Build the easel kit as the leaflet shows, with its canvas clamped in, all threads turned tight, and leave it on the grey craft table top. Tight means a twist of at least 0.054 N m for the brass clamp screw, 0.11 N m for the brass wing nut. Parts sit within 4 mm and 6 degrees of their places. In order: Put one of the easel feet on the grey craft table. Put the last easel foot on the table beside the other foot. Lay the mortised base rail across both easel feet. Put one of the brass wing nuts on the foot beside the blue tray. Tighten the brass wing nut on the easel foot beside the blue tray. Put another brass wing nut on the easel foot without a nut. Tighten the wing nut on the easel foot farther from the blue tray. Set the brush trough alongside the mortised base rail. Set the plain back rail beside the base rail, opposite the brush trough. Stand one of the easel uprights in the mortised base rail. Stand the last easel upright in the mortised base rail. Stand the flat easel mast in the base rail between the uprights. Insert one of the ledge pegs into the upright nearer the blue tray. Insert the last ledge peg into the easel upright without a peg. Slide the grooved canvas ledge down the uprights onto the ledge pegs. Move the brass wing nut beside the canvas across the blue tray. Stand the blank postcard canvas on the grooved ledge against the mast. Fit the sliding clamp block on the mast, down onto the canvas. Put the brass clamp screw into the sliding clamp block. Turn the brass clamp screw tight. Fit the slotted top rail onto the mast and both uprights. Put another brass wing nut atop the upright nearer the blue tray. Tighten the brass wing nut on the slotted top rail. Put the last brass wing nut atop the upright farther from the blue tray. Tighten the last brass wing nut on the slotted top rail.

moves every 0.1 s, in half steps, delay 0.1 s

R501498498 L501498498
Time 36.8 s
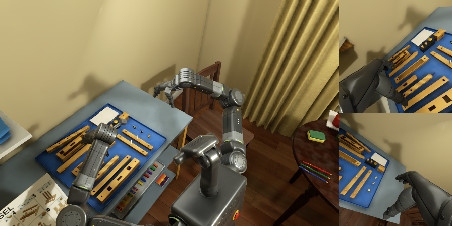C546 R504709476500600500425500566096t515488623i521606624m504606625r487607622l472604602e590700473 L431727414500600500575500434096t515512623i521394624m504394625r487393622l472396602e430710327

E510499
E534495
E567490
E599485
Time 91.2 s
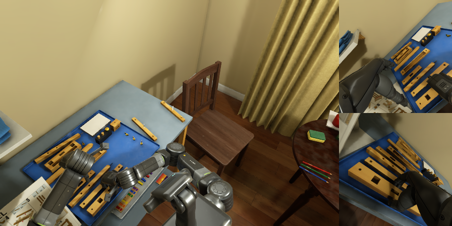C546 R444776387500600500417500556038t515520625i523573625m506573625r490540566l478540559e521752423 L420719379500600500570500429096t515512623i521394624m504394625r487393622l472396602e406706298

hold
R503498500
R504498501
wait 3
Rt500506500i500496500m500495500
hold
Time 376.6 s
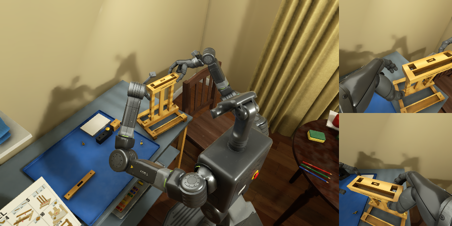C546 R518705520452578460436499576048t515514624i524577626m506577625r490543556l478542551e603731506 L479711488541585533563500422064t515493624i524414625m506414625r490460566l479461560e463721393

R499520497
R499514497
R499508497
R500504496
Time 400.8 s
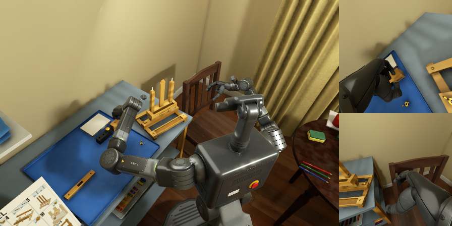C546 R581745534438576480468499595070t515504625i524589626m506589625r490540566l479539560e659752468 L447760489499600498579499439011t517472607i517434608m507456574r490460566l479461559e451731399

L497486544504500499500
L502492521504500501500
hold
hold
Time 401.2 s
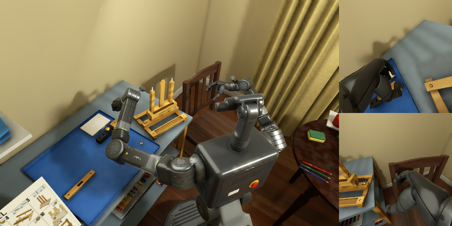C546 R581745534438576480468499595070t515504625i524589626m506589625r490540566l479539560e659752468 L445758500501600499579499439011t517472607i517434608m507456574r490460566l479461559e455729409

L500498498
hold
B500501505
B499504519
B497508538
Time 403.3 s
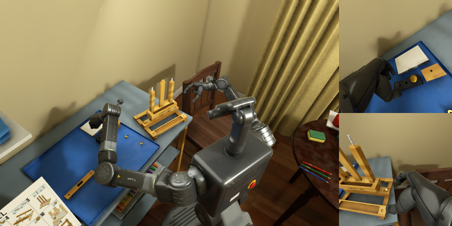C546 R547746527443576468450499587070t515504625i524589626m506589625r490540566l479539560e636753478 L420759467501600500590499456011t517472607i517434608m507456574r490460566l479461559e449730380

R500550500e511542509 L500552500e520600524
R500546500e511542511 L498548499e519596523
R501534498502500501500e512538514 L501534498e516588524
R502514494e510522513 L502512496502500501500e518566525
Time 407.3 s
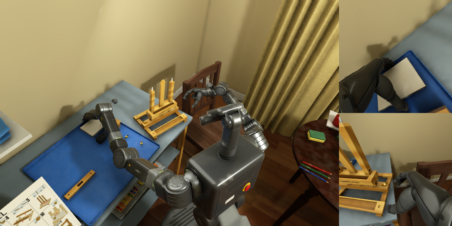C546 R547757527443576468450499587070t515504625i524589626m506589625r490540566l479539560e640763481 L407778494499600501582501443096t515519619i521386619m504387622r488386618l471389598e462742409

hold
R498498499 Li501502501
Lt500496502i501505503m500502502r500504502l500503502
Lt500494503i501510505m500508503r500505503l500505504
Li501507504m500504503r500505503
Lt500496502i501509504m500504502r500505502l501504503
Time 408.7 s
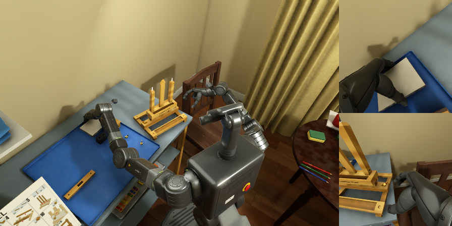C546 R547757527443576468450499587070t515504625i524589626m506589625r490540566l479539560e640763481 L406778494499600502583502444096t515511624i521391623m504396625r487396621l473402606e462742409

hold
Lt500492502i500503501r500502500
Lt500494502i500502501m500502501
Lt500496501i500501500m500501500
L498504488t499496501
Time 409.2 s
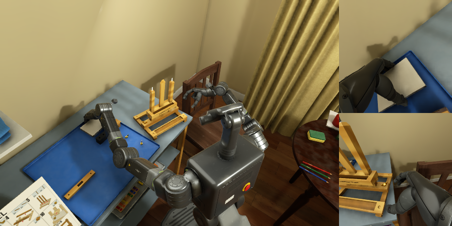C546 R547757527443576468450499587070t515504625i524589626m506589625r490540566l479539560e640763481 L406778494499600501582501443096t515512623i521395624m504397625r487398621l472403606e462742410

L494504478t499494502i500502501m500502500
L487502464498502499500t499491503i500503502m500503501r501503501
L481502451498504499500t499493502m500502501
L476502442501506498500t499491503
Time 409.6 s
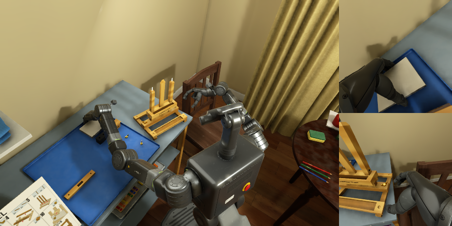C546 R547757527443576468450499587070t515504625i524589626m506589625r490540566l479539560e640763481 L405779491500600501582501443096t515512623i521394624m504397625r487397621l472403606e460744407

L475504440501506498500t498490502i500504501m500503500
L474504442498506499500t498489503r500502500
L474504442498506499500m500502500
L474506442498506499500t499490503i500502501
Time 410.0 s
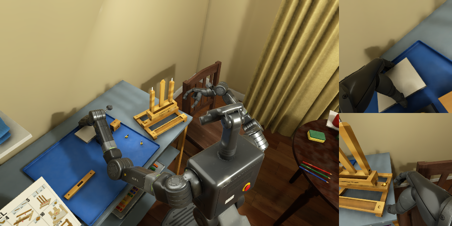C546 R547757527443576468450499587070t515504625i524589626m506589625r490540566l479539560e640763481 L401778481500600501580501440096t515513622i521395624m504398625r488398621l472403606e456749397

L474504442t499492502i500501500m500501500
L474504442500504500500t500490503i500502501r500502501e480508450
L474504442500506500500t500489503i500503501m500502500r500503501
L477504441498508499500t500490503i500502501
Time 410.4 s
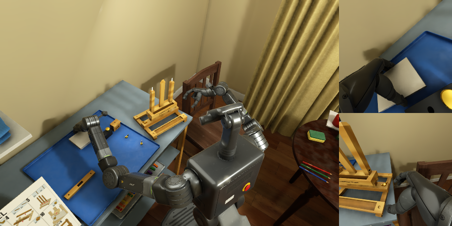C546 R547757527443576468450499587070t515504625i524589626m506589625r490540566l479539560e640763481 L396779470500600501578501437096t515512623i521395624m504397625r488398621l472403606e452751388

L479504441499508497500i500504501r500502501
L486504446499516497500t498490503m500503501
L496504448500526500500
L510504450500530500500i500503501r500501500
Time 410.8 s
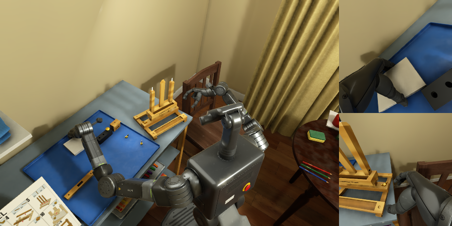C546 R547757527443576468450499587070t515504625i524589626m506589625r490540566l479539560e640763481 L392778460500600501573500431096t516512623i521395624m504397625r488398622l472403606e449753379

L522504448498526499500
L528504449498520499500
L532504448498516499500
L534504449498512499500
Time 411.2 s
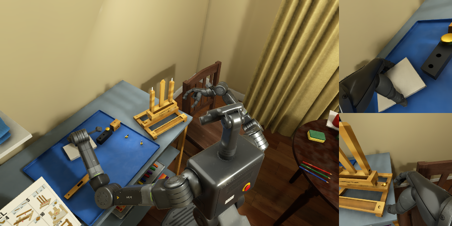C546 R547757527443576468450499587070t515504625i524589626m506589625r490540566l479539560e640763481 L395778450500600501560501420096t514512623i521395624m504397626r488397622l472403606e448755367

L536504450499512497500
L536504450499512497500t501489503
L537504448498514499500
L541504454498518499500
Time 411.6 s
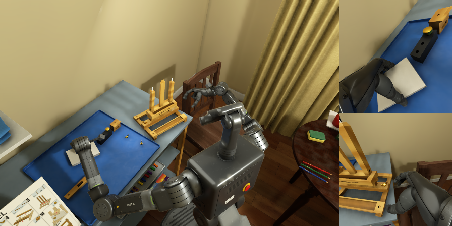C546 R547757527443576468450499587070t515504625i524589626m506589625r490540566l479539560e640763481 L401778441500600501553501415096t514512623i521394624m504397626r488397622l472403606e448758355

L546504463498524499500
L553504477499526497500
L557504489499524497500
L559504499
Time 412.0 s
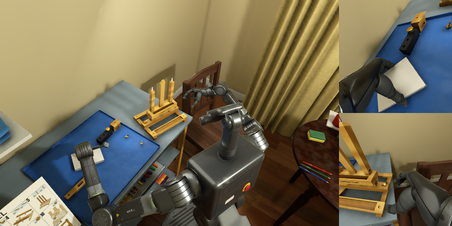C546 R547757527443576468450499587070t515504625i524589626m506589625r490540566l479539560e640763481 L410778434500600501540501408096t515512623i521394624m504397626r488397622l472403606e449758345

L563504505498504499500
L562504508498496499500
L562504508498492499500
L563504509499490497500
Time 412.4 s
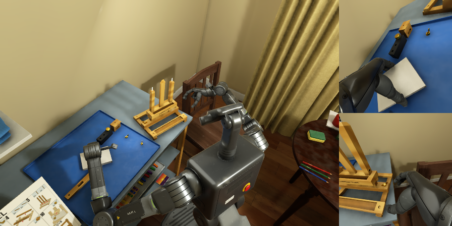C546 R547757527443576468450499587070t515504625i524589626m506589625r490540566l479539560e639763481 L421778435500600501536501407096t514512623i521394624m504397626r488397622l472403606e451760343

L563504509499490497500
L561504510500492500500t502489503i499503501r500502501
L561504510500492500500
L561504510498492499500
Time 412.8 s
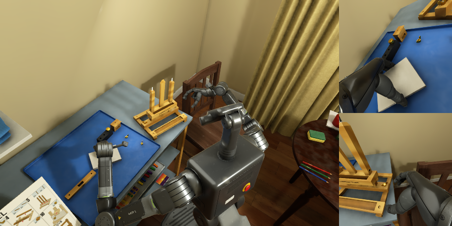C546 R547757527443576468450499587070t515504625i524589626m506589625r490540566l479539560e639763481 L432778437500600501542501409096t514512623i521394624m504397626r488397622l472403606e452762344

L560504508498490499500
L557504509498484499500
L552504511498474499500
L547504513499466497500
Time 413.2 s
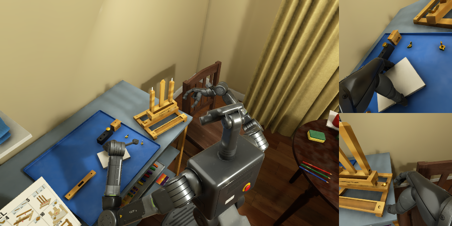C546 R547757527443576468450499587070t515504625i524589626m506589625r490540566l479539560e639763481 L444779439500600501549501413096t515511623i520394624m504396626r487397622l472403606e454766347

L543504511501460498500
L535504510500462500500
L527504507498470499500
L517504505498480499500
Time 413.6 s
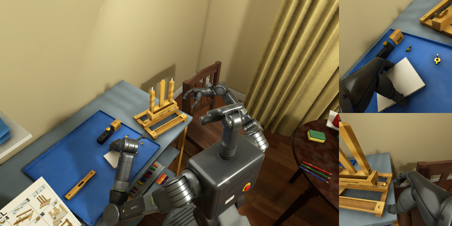C546 R547757527443576468450499587070t515504625i524589626m506589625r490540566l479539560e639763481 L452779442500600501569501427096t515511623i520394624m504396626r487397622l472403606e458771356

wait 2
L502502496t501489503i501504502r500501500
hold
Lt501493502i501503501l500499500
Lt500498500i500501500m500501500r500501500
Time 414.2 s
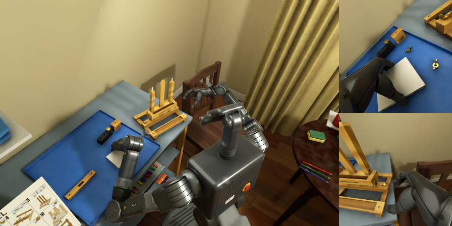C546 R547757527443576468450499587070t515504625i524589626m506589625r490540566l479539560e639763481 L454779442500600501575500433096t515511623i521394624m504396625r487396622l472403606e459772360

Lt500501500i499499500m500499500r500500501
Lt500502499i499498499r500499500l500499500
Lt500502499i499498499m500498500r500498500l500498499
Lt500502498i500497498m500497499r500497499l500498499
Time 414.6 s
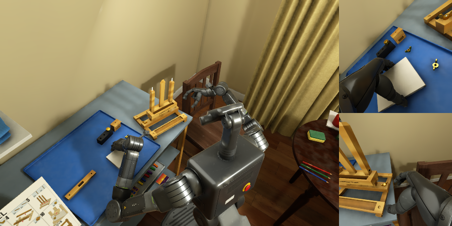C546 R547757527443576468450499587070t515504625i524589626m506589625r490540566l479539560e639763481 L454779442500600501575500433096t515513623i520393623m504395625r487396622l472402606e459772359

Lt500507496i500494496m500491496r500492496l500494497
Lt500506497i501496497m500490495r500492496l500489493
Li501497499m500494497
L501498498m500499499
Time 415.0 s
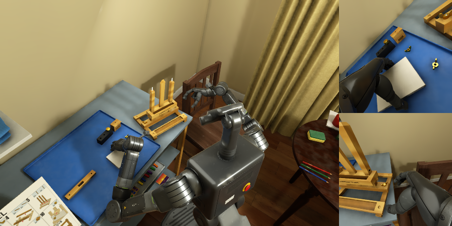C546 R547757527443576468450499587070t515504625i524589626m506589625r490540566l479539560e640763481 L454779442500600500575500433096t515519619i520388620m504388622r487389619l472396603e459772359

Ll499495496
hold
hold
L501494498l500498498
L501484498
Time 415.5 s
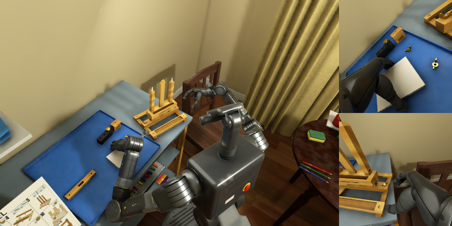C546 R547757527443576468450499587070t515504625i524589626m506589625r490540566l479539560e640763481 L454779442500600500575500433096t515520619i521387620m504386621r487386618l473392600e459772359

L501468498
L499454497
L499454497l499498498
L501462498
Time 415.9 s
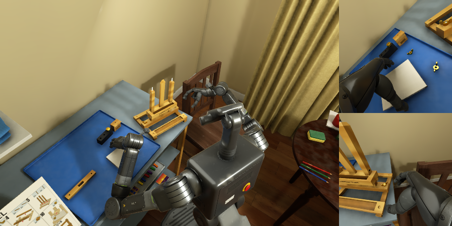C546 R547757527443576468450499587070t515504625i524589626m506589625r490540566l479539560e640763481 L454774442500600500575500433096t515520619i521387620m504386621r487386618l473394601e458770362

hold
L500490500
hold
hold
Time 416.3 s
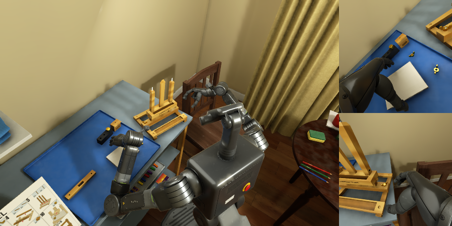C546 R547757527443576468450499587070t515504625i524589626m506589625r490540566l479539560e640763481 L454769442500600500575500434096t515520619i521387620m504386621r487386618l473394601e456768365

R502500490503498497500 L501494498
R515518454515486480500 L501470498e476472505
R528534423525476465500 L501448498e461448510
R523528434521480470500 L500454496e469456507
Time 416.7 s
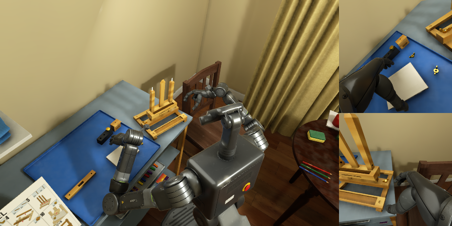C546 R549760522452582470445498583070t515504625i524589626m506589625r490540566l479539560e641762480 L454766442500600500575500433096t515520619i521387620m504386621r487386618l473394601e455767366

hold
hold
hold
hold
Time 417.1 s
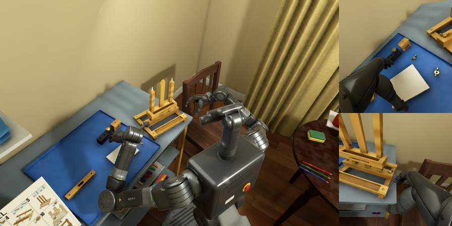C546 R551763516462589473440498580070t515504625i524589626m506589625r490540566l479539560e646761479 L454762442500600500575500433096t515520619i521387620m504386621r487386618l473394601e451761366

hold
hold
R503498499
hold
hold
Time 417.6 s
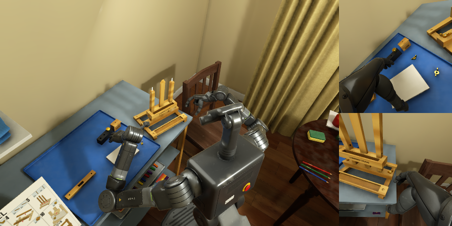C546 R551763516462588473440498580070t515504625i524589626m506589625r490540566l479539560e646761479 L454762442500600500575500433096t515520619i521387620m504386621r487386618l473394601e451761366

hold
B498503500
B491512500
B483525500
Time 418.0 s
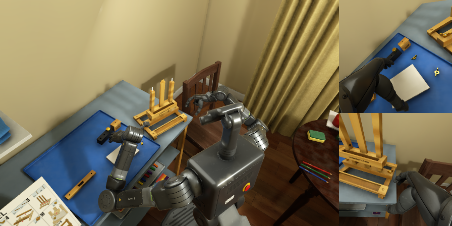C546 R551764516462588473440498580070t515504625i524589626m506589625r490540566l479539560e646761479 L454762442500600500575500433096t515520619i521387620m504386621r487386618l473394601e451761366

B475536500
B469544501
L498498495 B466547501
B467546500
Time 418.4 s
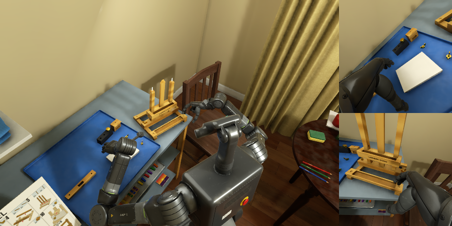C546 R544763497462588473439498580070t515504625i524589626m506589625r490540566l479539560e640760463 L447762422500600500575500434096t515520619i521387620m504386621r487386618l473394601e445761349

B472540500
B479530500
B487519500
hold
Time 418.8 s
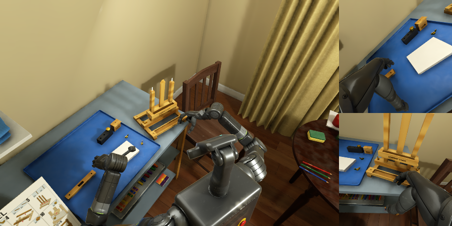C546 R537763478462589473440498580070t515504625i524589626m506589625r490540566l479539560e632761443 L440762404500600501575500434096t515520619i521387620m504386621r487386618l473394601e438761330

hold
hold
hold
hold
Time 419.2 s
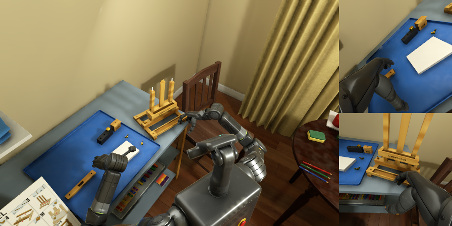C546 R538764479462588473440499580070t515504625i524589626m506589625r490540566l479539560e632761442 L440762405500600500575500433096t515520619i521387620m504386621r487386618l473394601e437761329

hold
hold
hold
Ll499495497
